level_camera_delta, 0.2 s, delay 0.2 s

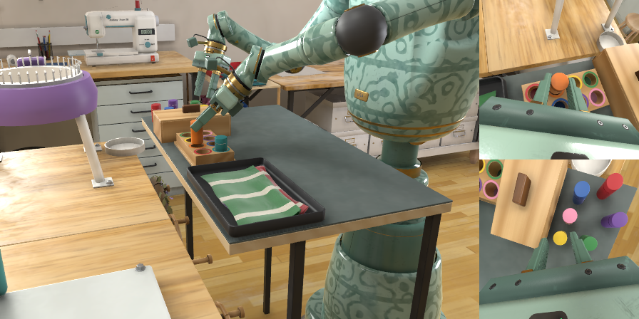R -106 333 1444, -24 93 -29, -77 0 63, 40. L -100 339 1138, -71 70 4, 7 1 100, 29. Base. Camera 427, 0 35 94, 100 -1 0

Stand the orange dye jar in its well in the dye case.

R500500500 L500509501500500500496 B500500500
